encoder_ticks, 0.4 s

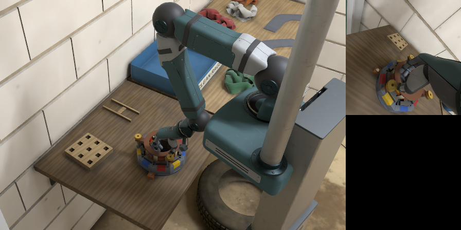R joints -13 74 134 -65 0, 366 87 105, 0 0 -100, 97 22 0, 29, tips 12 28 124, 24 72 125, 7 72 125. Torso joints 921. Base. Camera -300 812 1214, 48 -55 -68, -72 -70 5
1898,2887,3576,1305,2051,29,12,28,124,24,72,125,7,72,125,921,0,0,2048

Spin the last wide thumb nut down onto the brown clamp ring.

1840,2897,3586,1287,2049,39,13,17,125,24,72,126,7,72,125,920,0,0,2048
